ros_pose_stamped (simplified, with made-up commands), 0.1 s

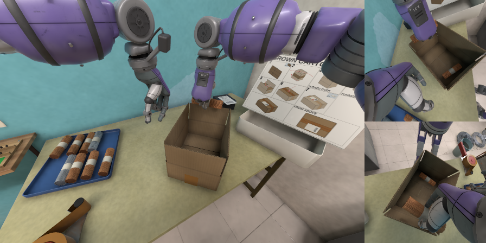R 572 -189 232, 48 -33 -81, -65 48 -58, 15, tips 14 25 124, 15 64 125, 7 45 63, -10 43 56. L 477 10 250, -41 27 -87, -69 53 49, 26, tips 15 -18 124, 15 -76 125, 7 -43 74, -10 -41 66. Base. Camera 174 -15 459, 78 -15 -60, -18 -98 0
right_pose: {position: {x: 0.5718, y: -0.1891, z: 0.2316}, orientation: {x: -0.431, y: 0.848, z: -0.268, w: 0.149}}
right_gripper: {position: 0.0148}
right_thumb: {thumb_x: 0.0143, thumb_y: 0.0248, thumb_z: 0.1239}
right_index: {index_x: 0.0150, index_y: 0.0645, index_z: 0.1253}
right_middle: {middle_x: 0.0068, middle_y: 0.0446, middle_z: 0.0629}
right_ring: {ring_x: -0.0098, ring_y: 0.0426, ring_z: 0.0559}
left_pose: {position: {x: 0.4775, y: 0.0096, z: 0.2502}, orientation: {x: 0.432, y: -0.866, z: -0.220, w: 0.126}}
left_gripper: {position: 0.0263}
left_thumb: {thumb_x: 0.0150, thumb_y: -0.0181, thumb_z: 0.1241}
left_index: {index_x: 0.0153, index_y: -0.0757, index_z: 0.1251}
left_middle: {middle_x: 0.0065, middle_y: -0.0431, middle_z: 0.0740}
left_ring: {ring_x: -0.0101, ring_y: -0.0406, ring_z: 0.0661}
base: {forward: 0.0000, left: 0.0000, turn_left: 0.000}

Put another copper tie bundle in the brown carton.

right_pose: {position: {x: 0.5684, y: -0.1788, z: 0.1845}, orientation: {x: -0.431, y: 0.849, z: -0.266, w: 0.149}}
right_gripper: {position: 0.0000}
right_thumb: {thumb_x: 0.0182, thumb_y: 0.0597, thumb_z: 0.1100}
right_index: {index_x: 0.0221, index_y: 0.0300, index_z: 0.1090}
right_middle: {middle_x: 0.0068, middle_y: 0.0447, middle_z: 0.0628}
right_ring: {ring_x: -0.0098, ring_y: 0.0427, ring_z: 0.0558}
left_pose: {position: {x: 0.4821, y: 0.0222, z: 0.2523}, orientation: {x: 0.432, y: -0.865, z: -0.223, w: 0.125}}
left_thumb: {thumb_x: 0.0148, thumb_y: -0.0182, thumb_z: 0.1241}
left_index: {index_x: 0.0152, index_y: -0.0759, index_z: 0.1256}
left_middle: {middle_x: 0.0065, middle_y: -0.0436, middle_z: 0.0734}
left_ring: {ring_x: -0.0101, ring_y: -0.0405, ring_z: 0.0653}
base: {forward: 0.0001, left: 0.0000, turn_left: 0.000}
